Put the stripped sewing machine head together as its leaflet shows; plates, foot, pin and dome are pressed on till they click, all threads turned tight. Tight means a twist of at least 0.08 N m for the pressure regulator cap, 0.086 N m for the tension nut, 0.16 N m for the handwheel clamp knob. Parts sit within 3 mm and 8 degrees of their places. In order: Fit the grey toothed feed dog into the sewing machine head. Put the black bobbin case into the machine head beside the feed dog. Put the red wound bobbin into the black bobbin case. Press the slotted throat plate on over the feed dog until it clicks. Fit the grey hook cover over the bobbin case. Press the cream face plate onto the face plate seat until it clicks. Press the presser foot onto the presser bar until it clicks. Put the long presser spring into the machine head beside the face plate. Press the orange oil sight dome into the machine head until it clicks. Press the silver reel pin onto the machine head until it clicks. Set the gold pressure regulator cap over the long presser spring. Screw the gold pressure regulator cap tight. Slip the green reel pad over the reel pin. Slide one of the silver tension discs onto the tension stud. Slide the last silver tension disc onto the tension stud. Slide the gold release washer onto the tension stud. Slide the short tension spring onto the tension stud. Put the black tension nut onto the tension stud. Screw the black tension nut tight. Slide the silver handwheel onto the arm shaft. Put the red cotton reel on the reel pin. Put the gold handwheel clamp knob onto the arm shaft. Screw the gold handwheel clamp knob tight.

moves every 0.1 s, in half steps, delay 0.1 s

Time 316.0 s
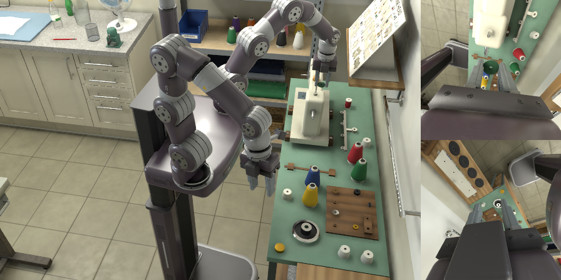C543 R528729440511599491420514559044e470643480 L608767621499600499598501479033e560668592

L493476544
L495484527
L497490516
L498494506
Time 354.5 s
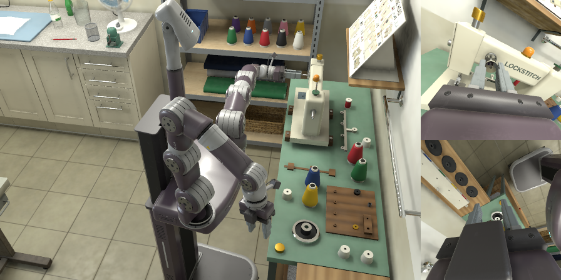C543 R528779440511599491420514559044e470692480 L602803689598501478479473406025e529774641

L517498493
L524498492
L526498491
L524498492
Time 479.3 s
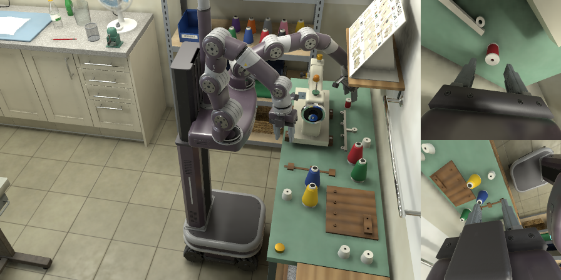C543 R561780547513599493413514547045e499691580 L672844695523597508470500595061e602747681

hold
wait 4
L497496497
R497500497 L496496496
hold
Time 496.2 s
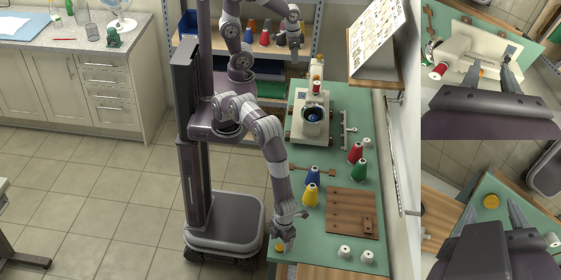C543 R553851477500600500447500585068e538734510 L589768671514599501506498600043e518681668

R499506501
R497518503500500500483
R497524503
R497526503
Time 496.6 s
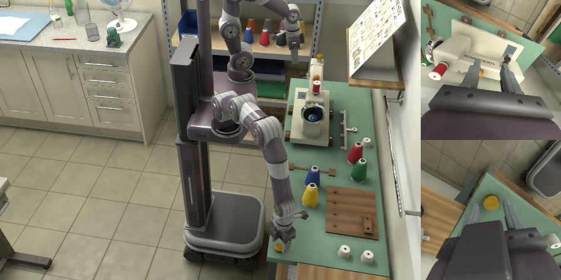C543 R552854477500600500447500585051e538737509 L589768671514599501506498600043e518681668

R499522501
R500514503
R500506503
hold
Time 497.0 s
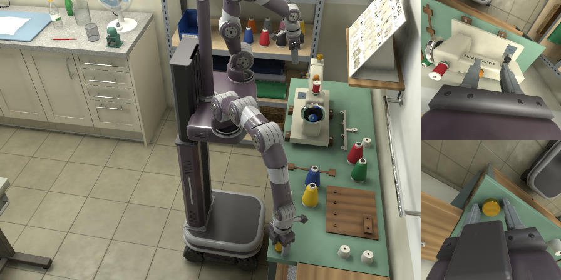C543 R552859477500600500447500585051e539740508 L589768671514599501506498600043e518681668

hold
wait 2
R499498501499498499460
R499498501499498499460
R499496501500500500460
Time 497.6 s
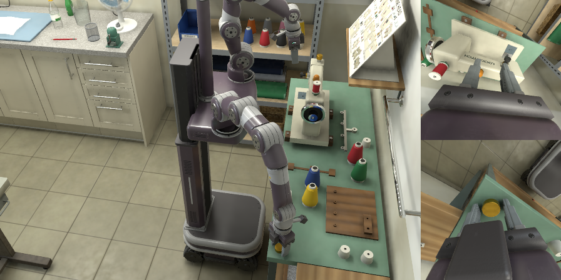C543 R552859477500600500446500584046e539740508 L589768671514599501506498600043e518681668

R500496503500502500490
R500494503500500500490
R499486501500500500490
R499478501
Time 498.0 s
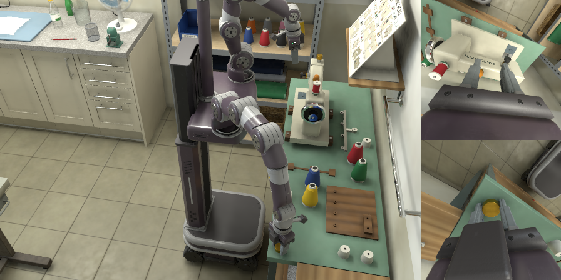C543 R552858477500600500446500584037e538739508 L589768671514599501506498600043e518681668

R499474504
R500476503
R499482501
R499486501
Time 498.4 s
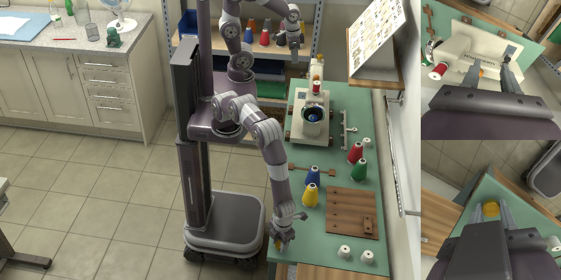C543 R552854477500600500447500585037e538735509 L589768671514599501506498600043e518681668

hold
hold
hold
R501494501497496500500
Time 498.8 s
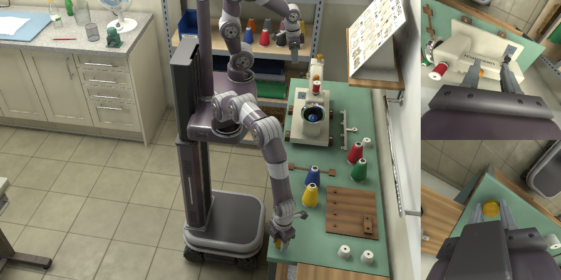C543 R552853477500600500447500585037e538735509 L589768671514599501506498600043e518681668

R507490501493492499500
R514482499488484495500
R520476496484478494500
R521474497481474494500
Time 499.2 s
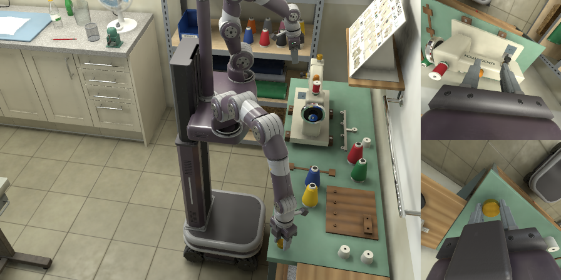C543 R554851477502600493440507579037e539732511 L589768671514599501506498600043e518681668

R524472497480472493500
R525470496480472493500
R525470496478472494500
R525472498478472494500
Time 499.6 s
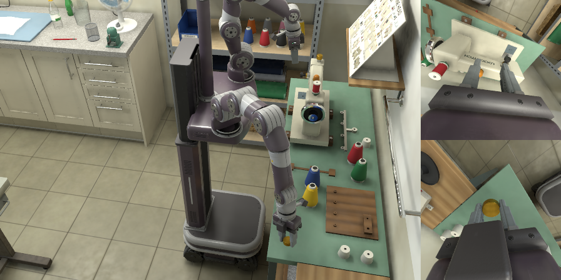C543 R560845475510597479425521563037e540727514 L589768671514599501506498600043e518681668

R526472501480472493500
R526470501478472491500
R524472503477472493500
R524472503477472493500e494490522 Le500498500
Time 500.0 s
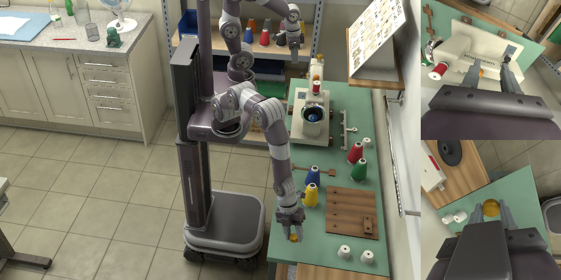C543 R566839475522591466414535538037e540722519 L589768671514599501506498600043e518681668

R524470503477472493500
R524470506477474493500
R524470506477474493500
R523472507477474493500
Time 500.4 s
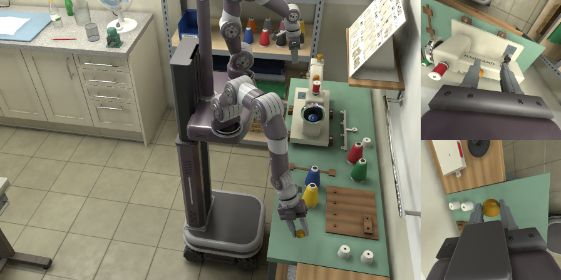C543 R571833476533584457411543516037e539720522 L589768671514599501506498600043e518680668

R523472507477474493500
R523472510477474493500
R523472513474474493500
R522472514474476493500
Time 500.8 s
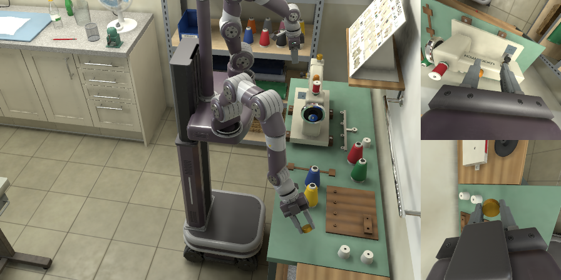C543 R577827478548572450414548487037e539719525 L589768671514599501506498600043e518680668

R522472514474476493500
R522472514474476493500
R521474516474476493500
R521474519473476492500
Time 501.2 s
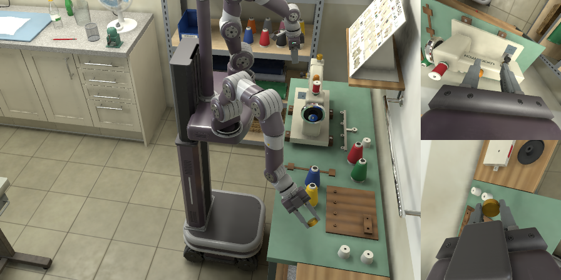C543 R582822480559561447419548465037e538719526 L589768671514599501506498600043e518680668

R520474520473478492500
R521474521473478492500
R521472521473478492500
R518474524471478493500
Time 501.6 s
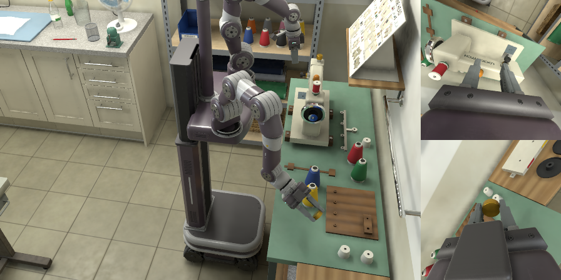C543 R587817484571546447430542443037e538721526 L589768671514599501506498600043e518680668

R517476526471480493500
R519476527473480492500
R517476529473480492500
R516476530471480490500
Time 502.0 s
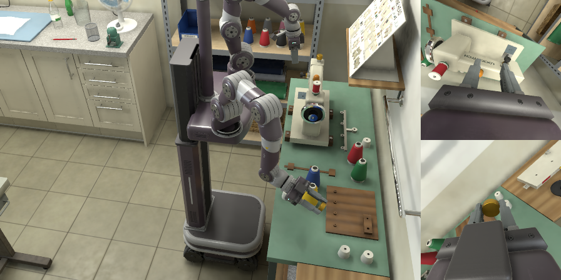C543 R591811490581531450442531425037e539724526 L589768671514599501506498600043e518680668

R516478530471478490500
R515478532471480490500
R513478533471482490500
R513478536470480489500
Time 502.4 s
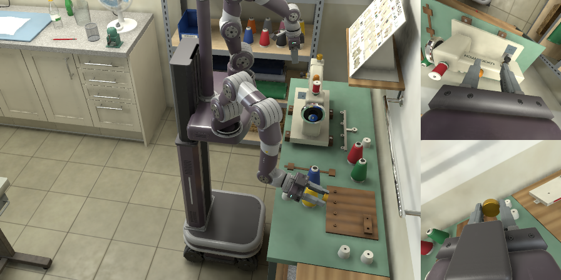C543 R595806497590513459457515411037e539730526 L589768671514599501506498600043e518680668

R514478539470480489500
R511480539470482489500
R510482541470482489500
R508482542471482488500
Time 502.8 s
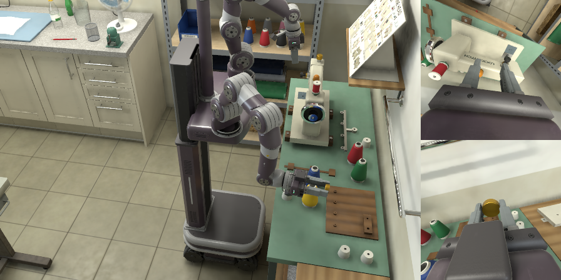C543 R597802506596498471471496404037e540735526 L589768671514599501506498600043e518680668

R508482542471482488500
R508484545471482488500
R507484546471482488500
R506484548471482488500
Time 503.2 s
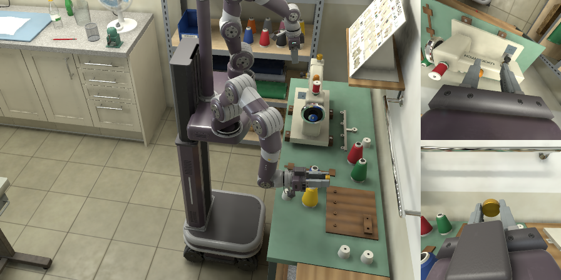C543 R599799515598484486482477404037e540739526 L589768671514599501506498600043e518680668

R503486548471484488500
R502488549469484486500
R503490551469484486500
R502490549472484486500
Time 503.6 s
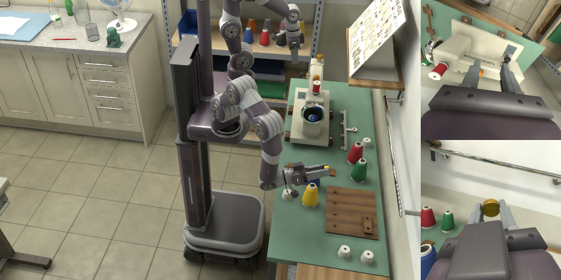C543 R600796525596473502490457410037e542744527 L589768671514599501506498600043e518680668

R500490551472484486500
R500492551471484485500
R499492552471484485500
R497494551471484485500
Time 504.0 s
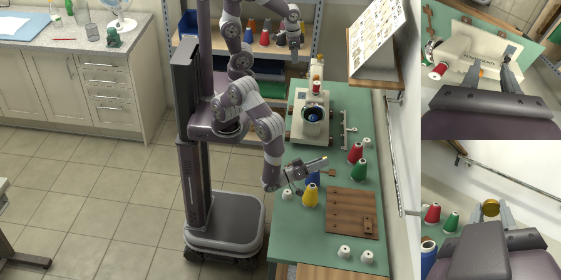C543 R600795536592465520494439421037e544747529 L589768671514599501506498600043e518680668

R497494551471482485500
R498496554471482485500
R496498553472484483500
R496500550474484485500
